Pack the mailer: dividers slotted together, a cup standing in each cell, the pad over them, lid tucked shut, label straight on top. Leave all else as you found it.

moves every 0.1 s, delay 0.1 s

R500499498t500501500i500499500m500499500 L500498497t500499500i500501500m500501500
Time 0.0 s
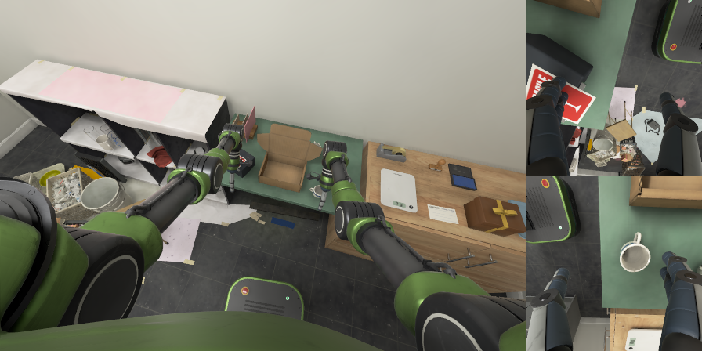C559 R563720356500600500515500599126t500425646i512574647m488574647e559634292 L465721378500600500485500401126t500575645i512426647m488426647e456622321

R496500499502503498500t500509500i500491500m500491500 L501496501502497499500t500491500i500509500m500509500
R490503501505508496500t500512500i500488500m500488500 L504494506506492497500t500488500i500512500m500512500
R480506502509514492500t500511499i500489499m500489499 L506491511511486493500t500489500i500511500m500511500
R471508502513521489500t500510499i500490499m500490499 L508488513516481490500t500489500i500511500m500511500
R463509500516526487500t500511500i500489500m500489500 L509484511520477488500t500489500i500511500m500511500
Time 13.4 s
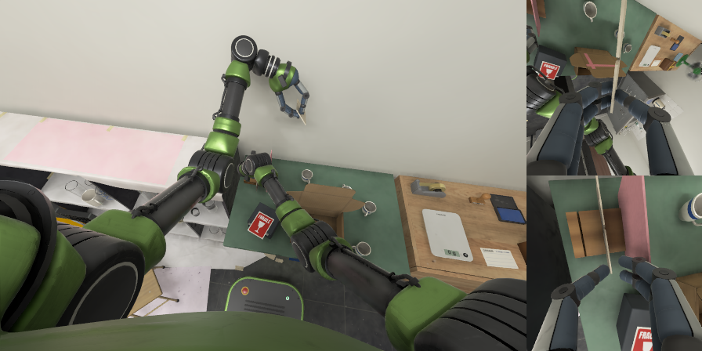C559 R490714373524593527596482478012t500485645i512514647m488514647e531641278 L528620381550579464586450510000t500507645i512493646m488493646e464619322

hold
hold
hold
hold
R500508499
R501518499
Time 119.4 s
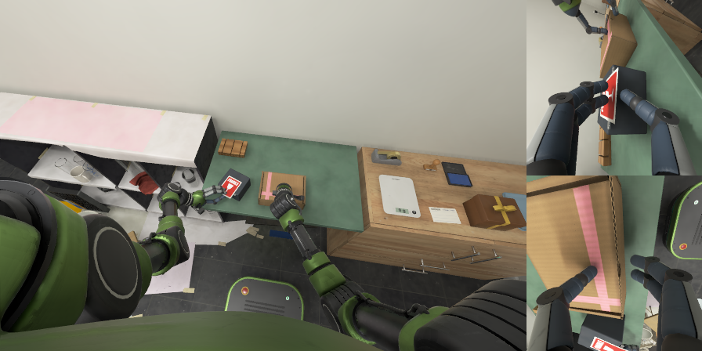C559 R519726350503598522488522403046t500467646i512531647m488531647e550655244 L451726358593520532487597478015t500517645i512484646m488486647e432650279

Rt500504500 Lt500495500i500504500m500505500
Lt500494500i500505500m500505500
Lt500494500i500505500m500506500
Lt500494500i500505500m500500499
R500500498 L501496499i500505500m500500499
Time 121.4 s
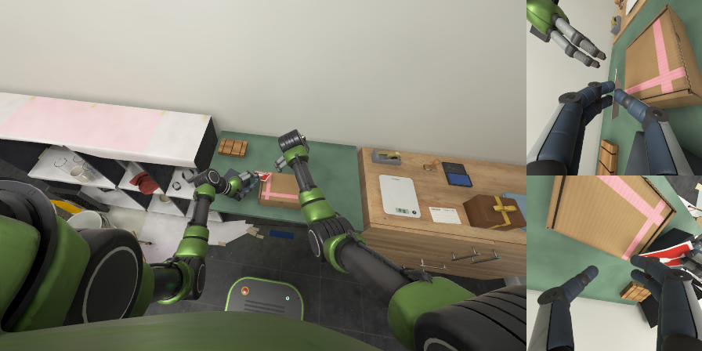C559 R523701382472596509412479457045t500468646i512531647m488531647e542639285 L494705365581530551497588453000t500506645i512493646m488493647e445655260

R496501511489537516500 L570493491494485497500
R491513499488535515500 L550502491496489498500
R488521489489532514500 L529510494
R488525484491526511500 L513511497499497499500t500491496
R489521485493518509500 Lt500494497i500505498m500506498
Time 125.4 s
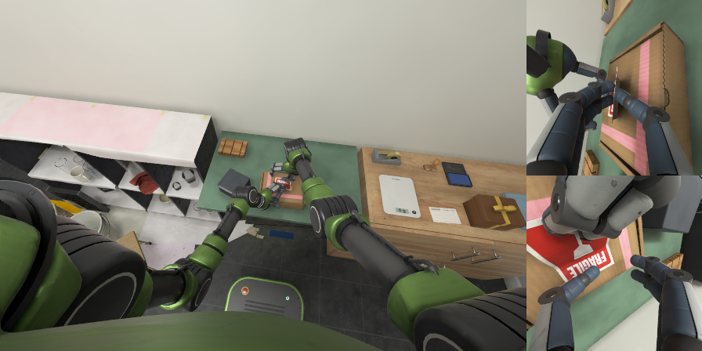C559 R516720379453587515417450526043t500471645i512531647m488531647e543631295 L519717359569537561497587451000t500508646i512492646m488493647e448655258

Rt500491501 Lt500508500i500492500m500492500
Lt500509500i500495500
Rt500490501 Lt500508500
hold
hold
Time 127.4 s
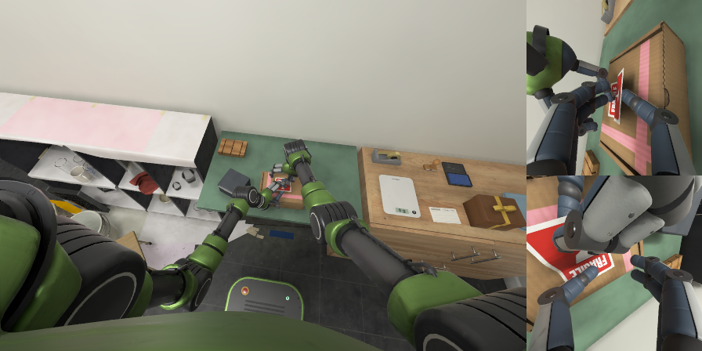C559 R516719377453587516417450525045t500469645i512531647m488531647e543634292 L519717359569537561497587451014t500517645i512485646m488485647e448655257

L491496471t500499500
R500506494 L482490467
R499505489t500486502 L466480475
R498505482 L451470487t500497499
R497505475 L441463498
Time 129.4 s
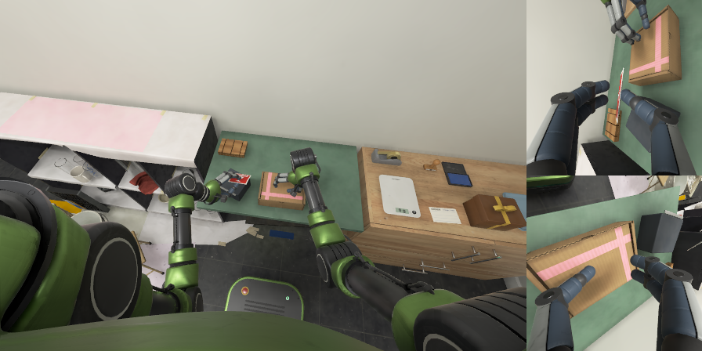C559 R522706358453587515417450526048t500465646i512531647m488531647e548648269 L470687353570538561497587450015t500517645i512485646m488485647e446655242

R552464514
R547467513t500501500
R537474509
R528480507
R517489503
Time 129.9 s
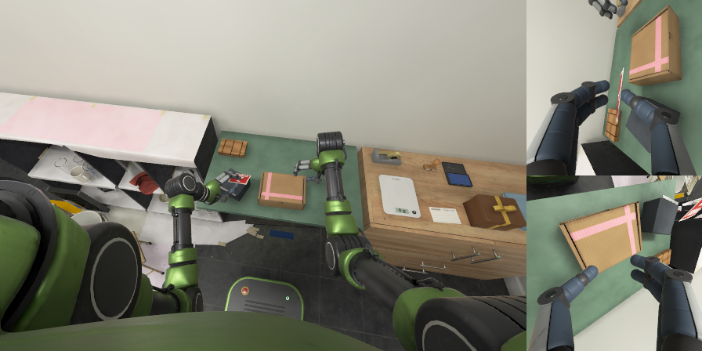C559 R541692364452587515417450526045t500468646i512531647m488531647e554646274 L470687353569538561497587450015t500517645i512485646m488485647e446655242

hold
hold
hold
hold
R493504504500500501500 L511504496499500501500
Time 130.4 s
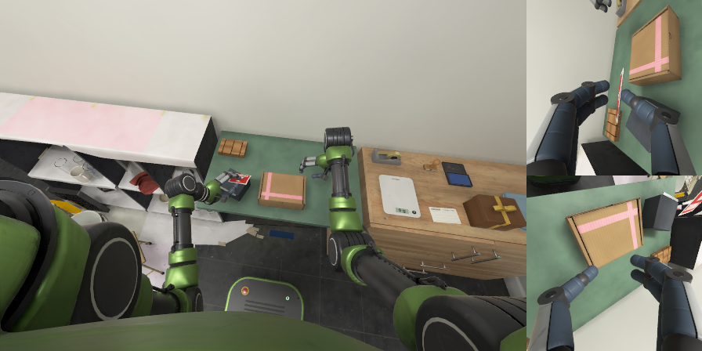C559 R545690365452587515417450526045t500468646i512531647m488531647e555645275 L470687353569538561497587450015t500517645i512485646m488485647e446655242

R486509511499501503500 L523511494
R476516519498502505500 L541519490497499501500
R469521526498503506500 L554526489497499501500
R461525531498504508500 L565529489497498501500
R457527533498505508500 L570531492497498501500
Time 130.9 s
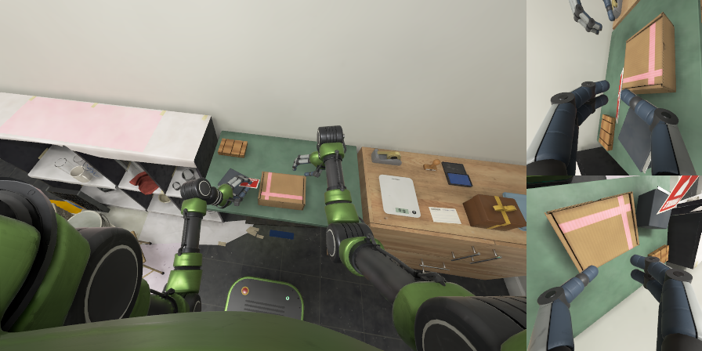C559 R537695372448584514420446528045t500468646i512531647m488531647e554643281 L483694350568540561496585448015t500517645i512485646m488485647e445655240

R457525530498505508500 L572527502499498501500
R459522526499505507500 L572520516501498500500
R467517520499505506500 L565510530503498500500
R475513514500504505500 L556502539504498500500
R486507507 L540503534
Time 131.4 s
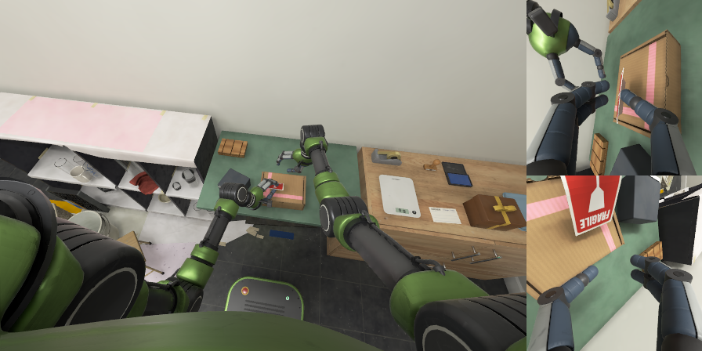C559 R521704383441579516428440535045t500468646i512531647m488531647e549632295 L511703355566541563497585448015t500517645i512485646m488485647e444655247

R493503502 L526508524502499500500
L513508512
L505505505
hold
hold
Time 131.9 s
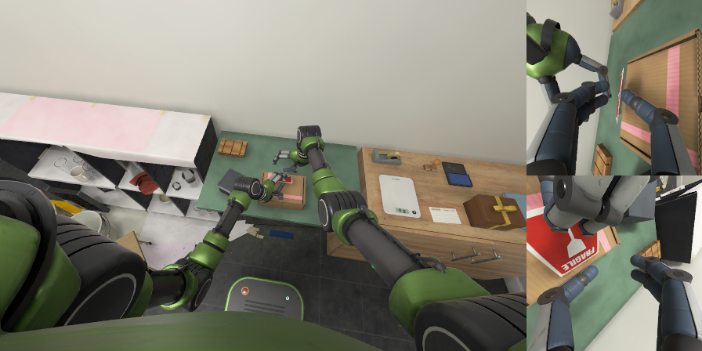C559 R518706384440578517430438536045t500468646i512531647m488531647e548630297 L519705363565540565498586450015t500517645i512485646m488485647e448655257

hold
hold
hold
hold
hold
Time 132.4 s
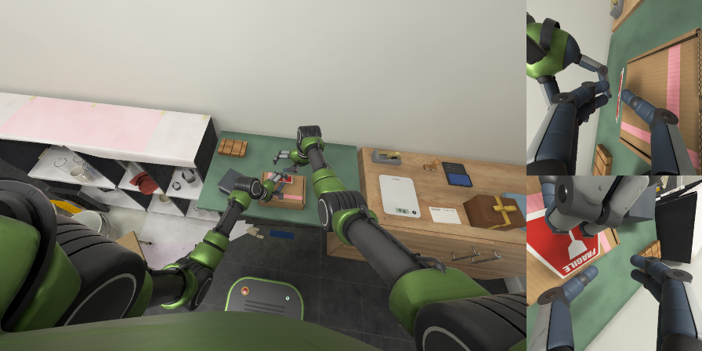C559 R518706384440578517430438536045t500468646i512531647m488531647e548629297 L519705363565540565498586450015t500517645i512485646m488485647e448655258

L500506498501500499500
L499513498
L499519496
R500500498 L498520494
R499507495 L499519492
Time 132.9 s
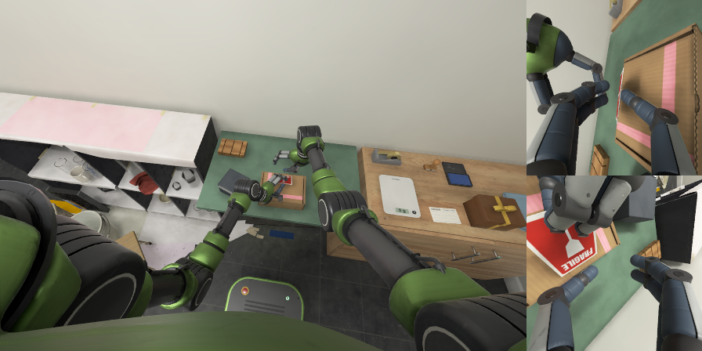C559 R519706384440578517430438536045t500468646i512531647m488531647e548629298 L519709363565538565499587450015t500517645i512485646m488485647e448655258

R499515492 L499518490
R499523489 L499517490
R499525489 L499514491
R499524490 L499510493
R499520493
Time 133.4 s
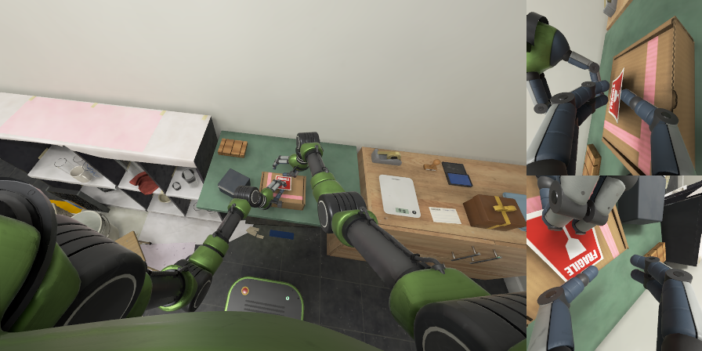C559 R518714381439578517430438536045t500468646i512531647m488531647e547630297 L519717360565538565499587450015t500517645i512485646m488485647e448655257

R500516496
R500512497
R500508497
hold
R500502498t500497501
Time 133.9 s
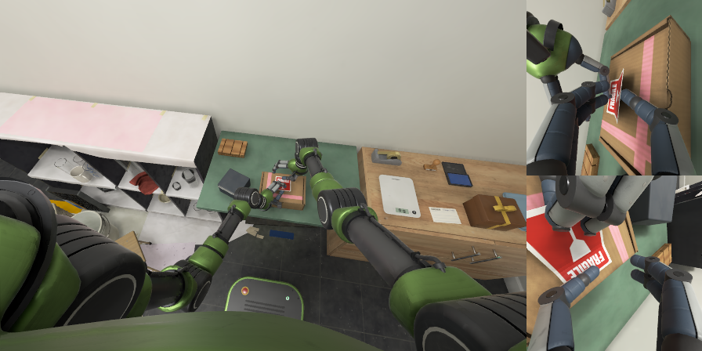C559 R518719381440578517430438536042t500471645i512531647m488531647e547628299 L519717359565538565499587450015t500517646i512485646m488485647e448655257

hold
Rt500495501
Rt500494501
Rt500493501
hold
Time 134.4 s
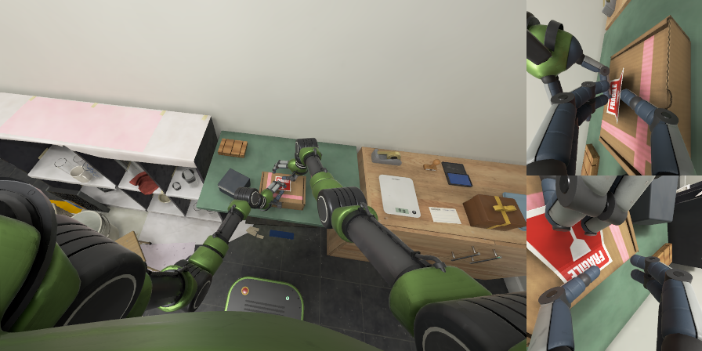C559 R518719381440578517430438536042t500471645i512531647m488531647e547628300 L519717360565538565499587450015t500517646i512485646m488485647e448655257

Rt500492502 L500500499499500500500t500499500
R500502495 L500501499495500500500
R499502493t500492502 L500502499491500501500
R499503490t500491501 L500503500487500502500
R498503487 L500504501485500502500
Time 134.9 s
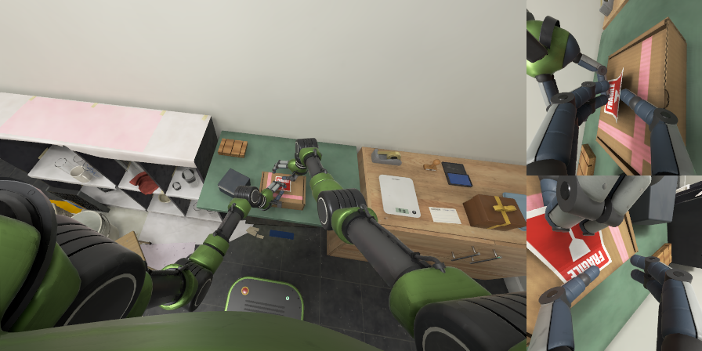C559 R518719380440578517430438535043t500470645i512531647m488531647e547630298 L519718359565544562498583444014t500516646i512485646m488485647e449655259

R498503485t500490501 L500504502484500502500
R498503483 L500504503485500502500t500501500
R498504483t500490501 L500503502489500501500
R499504482t500489501 L500502501494500501500
R498504482
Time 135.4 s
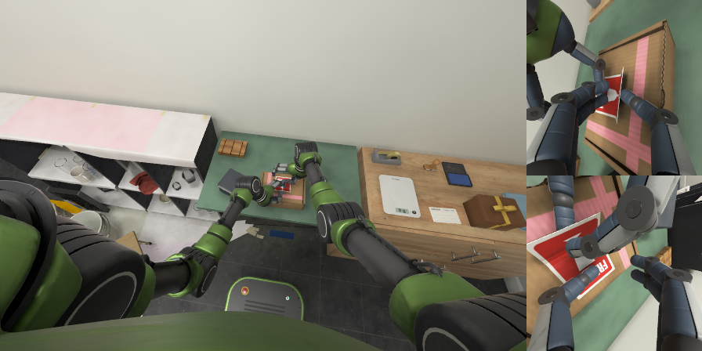C559 R517719375440578517430438535044t500470645i512531647m488531647e547636291 L519720360564556553496571430015t500517646i512485646m488484647e451654266

R498504482
R499504485t500488502
hold
hold
hold
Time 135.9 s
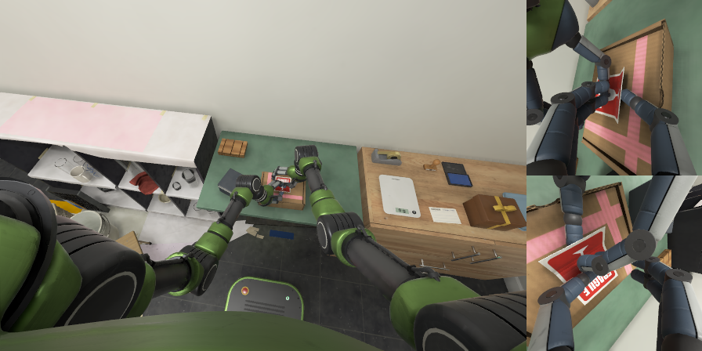C559 R517719372440578518430438535044t500470645i512531647m488531647e548639286 L519720360564556553496571429015t500517646i512485646m488484647e451654266

Rt500487501
hold
Rt500486502 L500499498499500500500
L500499495498500500500
L500499493497500500500
Rt500485501 L499500492496500501500
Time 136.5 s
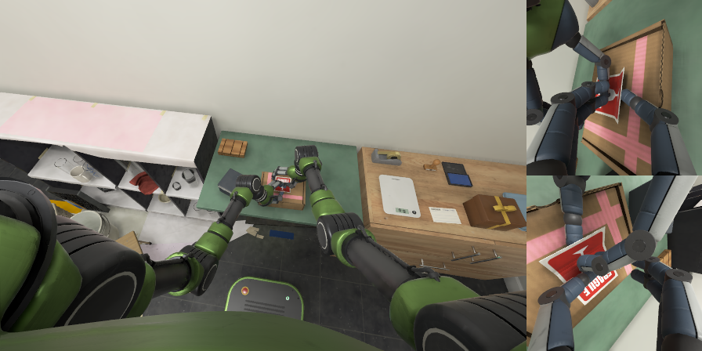C559 R517719372440578518430438535044t500469645i512531647m488531647e548639286 L519720359564557552496570429015t500517646i512485646m488484647e451654266

L499500492496500501500
L499500492496500501500
Rt500485501 L499500492496500500500
L500500492496500500500
Rt500484501 L499500493496500500500
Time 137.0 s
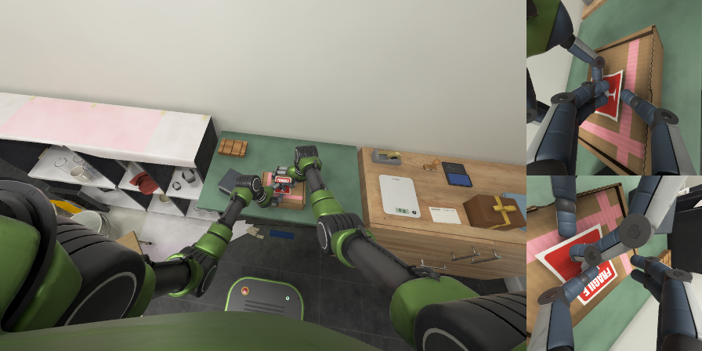C559 R517719372440578518430438535044t500469645i512531647m488531647e548639286 L518721356563560549496566425015t500517646i512485646m488484647e451654265

L500500494
L500499497498500500500
hold
Rt500484501 L500499499
hold
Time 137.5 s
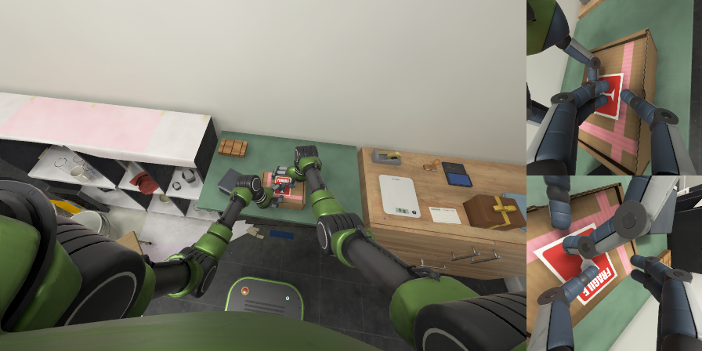C559 R517719372440578518430438535045t500469645i512531647m488531647e548639286 L518721355563562547496563423015t500517646i512485646m488484647e451654265

hold
Rt500483501 L497494492
R500506493 L494489485
R499506488 L486482478
R499506482 L477477476
R498506477 L463473479
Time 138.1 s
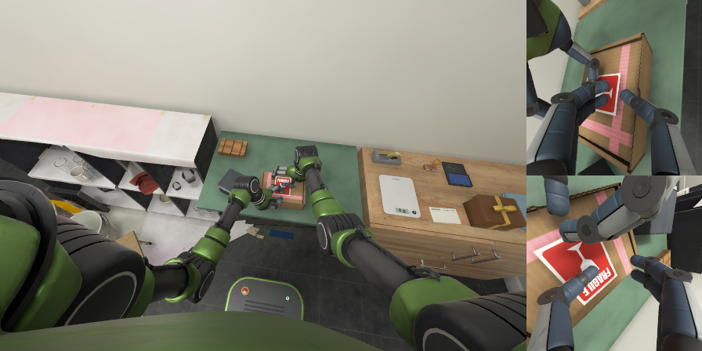C559 R517718371440578518430438535045t500468645i512531647m488531647e548640284 L515717350563562546495563422015t500517646i512485646m488485647e448655258

R497506475 L452471483
R497506474 L444469487
R497505476 L441470489
R497506476 L444471490
R498504478 L450474491
